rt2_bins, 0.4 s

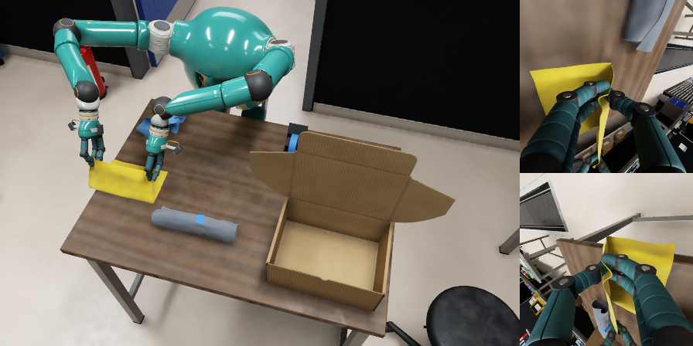R 623 -284 76, 57 11 -82, -82 7 -56, 0, tips 0 -4 143, 12 1 145, -12 3 144. L 625 -75 73, 57 -11 -81, 82 7 57, 0, tips 0 2 145, 12 -3 146, -12 -5 147. Base. Camera 1321 470 1184, -58 -15 -80, -25 97 1

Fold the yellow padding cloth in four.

0 112 128 107 129 112 127 255 128 128 128 128 128 128 128 128 128 112 127 108 128 114 129 255 128 128 128 128 128 128 128 128 128 128 128 128
